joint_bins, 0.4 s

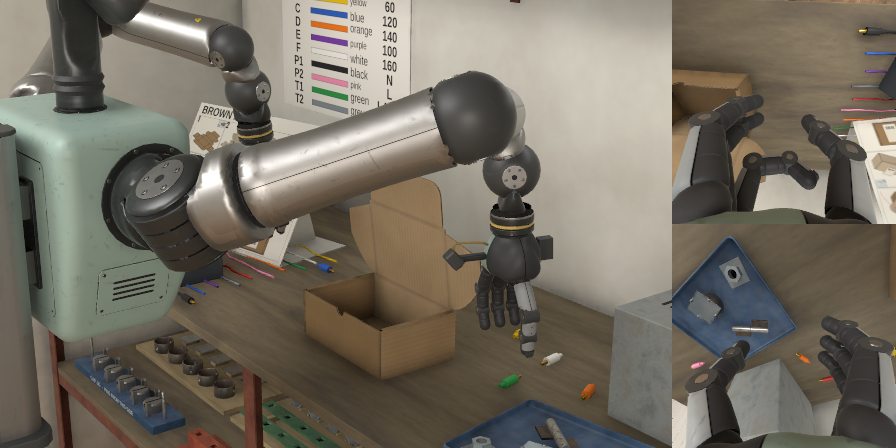R joints 124 49 -125 104 -75 16 74, 536 -318 991, 5 -1 -100, 39 92 1, 83, tips 0 -51 146, 23 50 147, 0 50 147, -23 50 147. L joints 131 45 -118 125 -73 15 73, 474 211 1037, 15 -1 -99, 7 100 0, 44, tips 0 30 147, 23 -31 146, 0 -31 147, -23 23 93. Torso joints 713. Base. Camera -498 -1326 1591, 56 77 -30, 81 -59 -1

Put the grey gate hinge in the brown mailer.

117 129 118 81 124 141 117 198 128 126 128 128 130 128 128 130 128 128 130 128 128 129 128 128 128 128 128 89 128 128 128 128 128 128 128 128 128 128 128 128 128 128 128 128
